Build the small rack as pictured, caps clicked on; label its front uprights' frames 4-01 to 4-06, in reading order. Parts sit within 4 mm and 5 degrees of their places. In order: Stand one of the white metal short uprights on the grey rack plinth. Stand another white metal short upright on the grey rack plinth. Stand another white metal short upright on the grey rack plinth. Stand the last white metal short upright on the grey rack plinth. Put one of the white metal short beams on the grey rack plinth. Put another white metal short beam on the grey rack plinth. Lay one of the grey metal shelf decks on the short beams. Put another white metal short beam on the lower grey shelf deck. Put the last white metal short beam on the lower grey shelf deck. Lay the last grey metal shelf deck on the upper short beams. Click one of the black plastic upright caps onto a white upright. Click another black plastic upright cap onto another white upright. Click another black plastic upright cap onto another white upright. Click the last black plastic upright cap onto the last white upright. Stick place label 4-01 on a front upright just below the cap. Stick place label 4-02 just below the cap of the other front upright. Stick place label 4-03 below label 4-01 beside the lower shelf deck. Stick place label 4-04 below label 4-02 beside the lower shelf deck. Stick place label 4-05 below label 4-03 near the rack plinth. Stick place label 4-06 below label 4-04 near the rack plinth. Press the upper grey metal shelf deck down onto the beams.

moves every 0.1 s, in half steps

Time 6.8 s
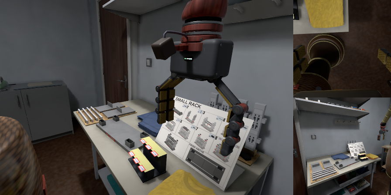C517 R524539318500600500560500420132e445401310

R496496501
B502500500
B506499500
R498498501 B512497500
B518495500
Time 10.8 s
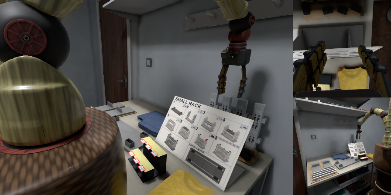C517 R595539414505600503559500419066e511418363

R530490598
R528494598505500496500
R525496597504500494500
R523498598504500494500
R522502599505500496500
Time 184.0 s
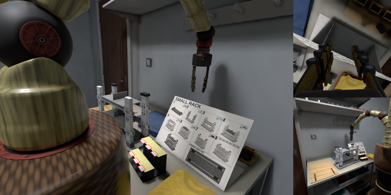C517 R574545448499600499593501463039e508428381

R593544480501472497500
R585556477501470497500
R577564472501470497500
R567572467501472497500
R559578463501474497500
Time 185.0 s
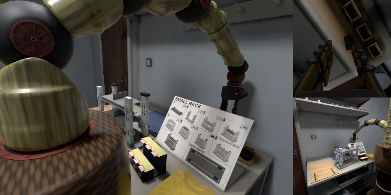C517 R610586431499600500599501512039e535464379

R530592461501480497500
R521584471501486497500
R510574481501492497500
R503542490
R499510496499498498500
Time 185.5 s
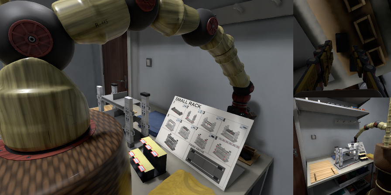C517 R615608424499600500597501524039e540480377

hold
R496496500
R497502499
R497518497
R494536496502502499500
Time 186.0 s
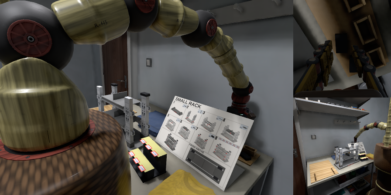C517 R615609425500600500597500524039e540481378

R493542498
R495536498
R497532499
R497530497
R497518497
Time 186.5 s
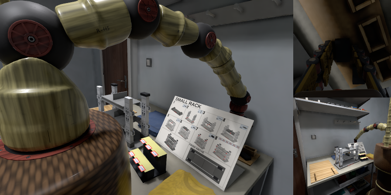C517 R615620425500600500597500523039e541490378

hold
hold
R499496496500500500461
R499496498
hold
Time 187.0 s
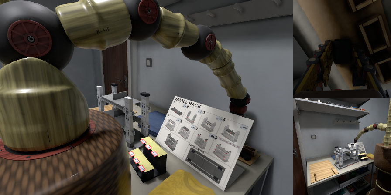C517 R615621425500600500597500523039e541491378

hold
hold
hold
hold
hold
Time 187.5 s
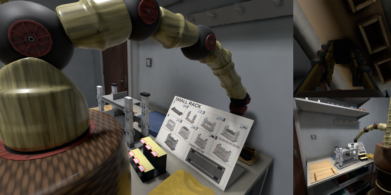C517 R615621425500600500597500523029e541491378

R499480496
R499450498
R497420503500498500500
R488404509
R479400518501496502500
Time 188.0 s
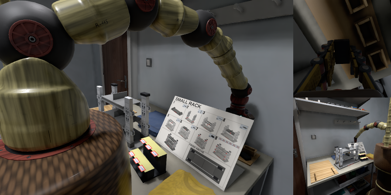C517 R614607426501600501597499524028e539478378

R469402531501494502500
R460406541499494503500
R454410549498492501500
R451414552500492500500
R449416551501492502500
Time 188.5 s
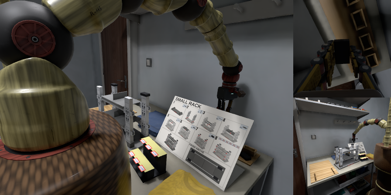C517 R604583437501600501595499530028e530459382

R445418552501492502500
R442420551498492501500
R435424548498492501500
R427430546501492502500
R422436544501492502500
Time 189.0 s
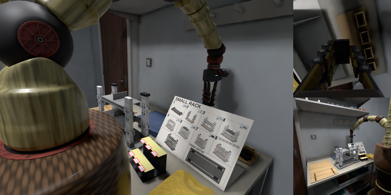C517 R587563451500600500593499537028e518444386

R417442541501492502500
R414448538501492502500
R409452538501494502500
R407456537501494502500
R404460534498494501500
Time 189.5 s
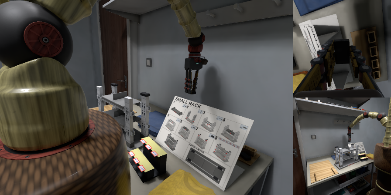C517 R563549463500600501590499544028e503431389

R403464532498494501500
R400466531501494502500
R400468529501494502500
R399472527501494502500
R398476525501494502500
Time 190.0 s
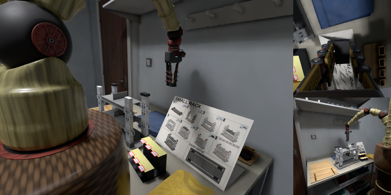C517 R536541472501600500587499549028e488423390

R398476523501494502500
R396476524501494502500
R395478522501492502500
R394482520498492501500
R394484520500494500500
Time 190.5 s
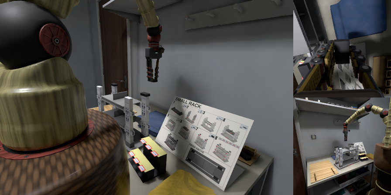C517 R507536479501600500584499554028e474417391

R394486518501494502500
R395488516501494502500
R394488514501494502500
R393492510501494502500
R392494508501494502500
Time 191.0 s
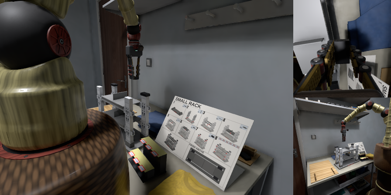C517 R478534484501600500581499559028e461415391

R392498508501492502500
R392498508501492502500
R391500506498494501500
R393500505500494500500
R393502505501494502500
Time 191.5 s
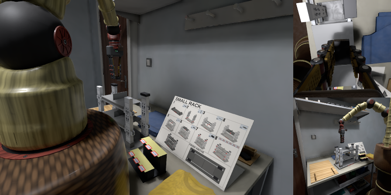C517 R448535486501600500577499564028e448415393

R394504503501492502500
R396506502501492502500
R413518502
R441536503501496502500
R468536499
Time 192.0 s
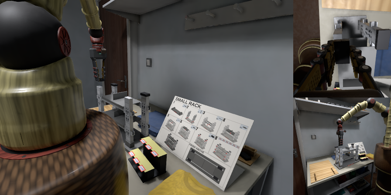C517 R424540488501600500573500568028e438419397

R489516498
R499500496
hold
hold
hold
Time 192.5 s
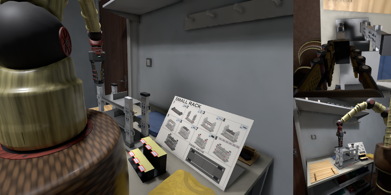C517 R423543488500600500573500568028e437420397

R498510494
R497522492
R499522492
R499514496
R500514496
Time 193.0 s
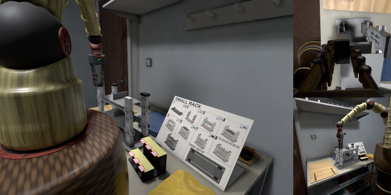C517 R422548488500600500573500568028e437422399

R500518494
R500522496
R499524496
R499536492
R501546491
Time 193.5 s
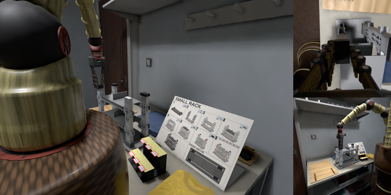C517 R422551488500600501573500568028e436424401

R501548491
hold
hold
hold
hold
R500524489
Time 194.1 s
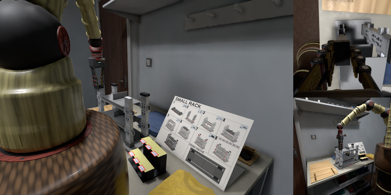C517 R422552488499600501573500568028e436425401

R500512489
R501500491
R502488493
R501486491
hold
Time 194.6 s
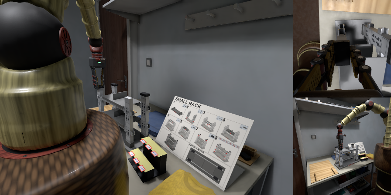C517 R422552488499600501573500568028e437424400

hold
hold
hold
hold
R499498498
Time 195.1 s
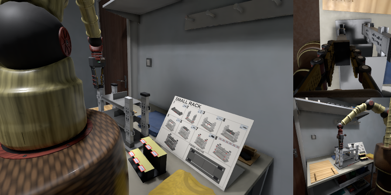C517 R422551487499600501573500568028e437423399

R499502498497500499515
R500502496
hold
hold
R499498496
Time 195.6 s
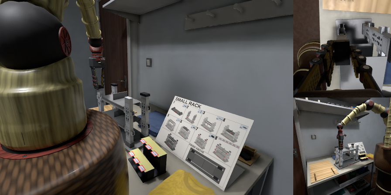C517 R422552487499600500573500568033e437424400

hold
hold
hold
R500492496
R500464496
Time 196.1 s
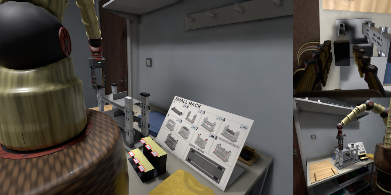C517 R422552488500600500573500568043e436424400

R505436496500500500496
R530424493500502500500
R562432488500504500500
R591456486500504500500
R605482484500504500500
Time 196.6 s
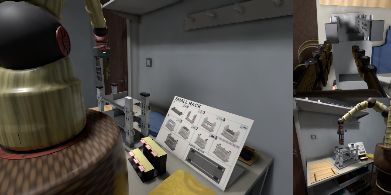C517 R434536486499600500575500567039e443416393

R610498485499506498500
R609500483499506498500
R608498481499506498500
R608498481
R609498483501504497500
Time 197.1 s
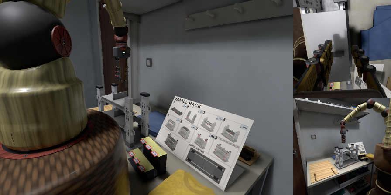C517 R464537482499600500578501563039e456414391

R611498482501506497500
R611498482499506498500
R608500481499506498500
R608500481500506500500
R608500479500506500500
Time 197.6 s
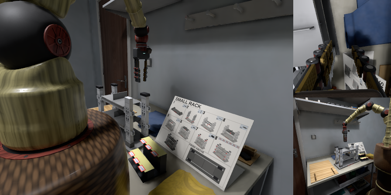C517 R495538479499600500581501559039e469416390

R609502477501506497500
R608504475501506497500
R607504473499506498500
R607504471499506498500
R606506469501506497500
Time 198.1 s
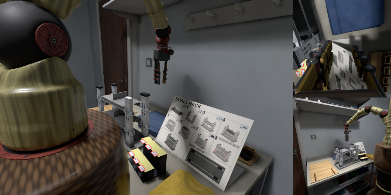C517 R524540473499600500584501554039e483420390

R605508467501508497500
R604508464499508498500
R603510462499508498500
R602514458501508497500
R598516455501508497500
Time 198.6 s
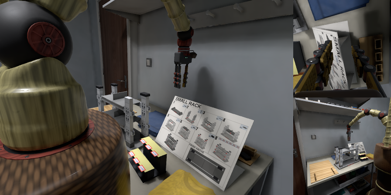C517 R553543464500600500588500548039e498426387

R597520451500508500500
R595526450500508500500
R591534447499510498500
R587538447501510497500
R582544444501508497500
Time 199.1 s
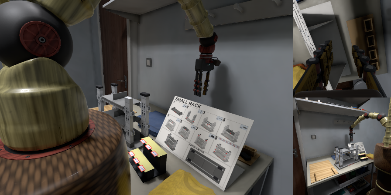C517 R579552451499600500592501540039e512435384

R579550443501508497500
R577554444499508498500
R573558443499508498500
R568564443499508498500
R564568442501508497500
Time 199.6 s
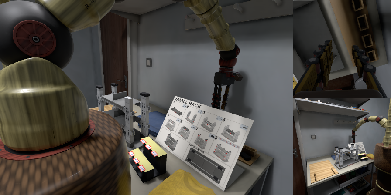C517 R600568436499600500594501533039e526448380

R559570442501508497500
R558572442501508497500
R558574442499508498500
R558574442499508498500
R556574443501508497500
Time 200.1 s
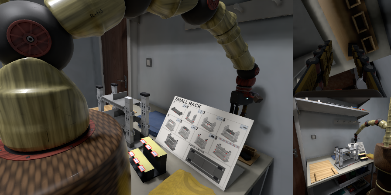C517 R617589421499600499597501526039e539466374

R553574446501506497500
R542572457500506500500
R526566471
R510540486501502497500
hold
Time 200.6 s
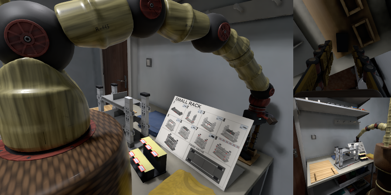C517 R627608411499600500598501522039e546485370

R496492501
hold
R496500500
R497518499
R496536500
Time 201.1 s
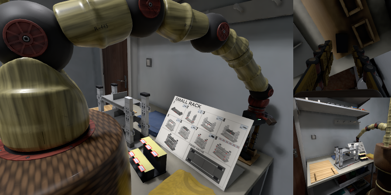C517 R627609411500600500598500522039e546486370

R494542500499500498500
R496536500
R496532500
R495530498
R497518497
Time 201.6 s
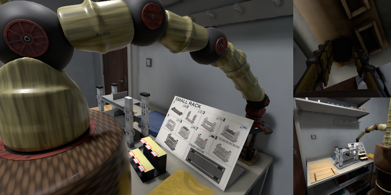C517 R627620412500600500598500522039e546495370

Re497540499
hold
R496496500500500500461
hold
hold
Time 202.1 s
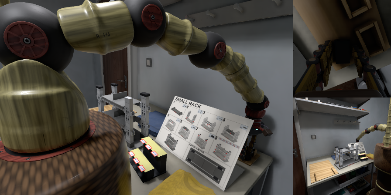C517 R627621412500600500598500522039e546497370

hold
hold
hold
hold
hold
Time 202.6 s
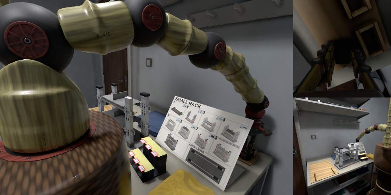C517 R627621412500600500598500522029e546497370

R497490497
R497466497
R497436499501500502500
R489412506501498502500
R478406515501496502500
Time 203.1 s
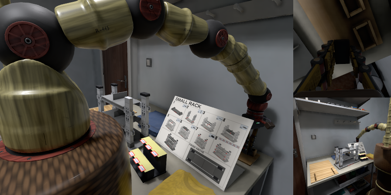C517 R627610412500600501598500522028e545486370

R467404527500494500500
R456406538498492501500
R451410541498492501500
R450410544499492503500
R450412542499492503500
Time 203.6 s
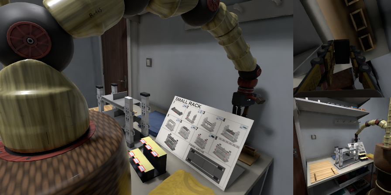C517 R616585422501600500596499529028e536463374

R450412542501492502500
R444414540501492502500
R437414538501490502500
R431418532499490503500
R425424528499490503500
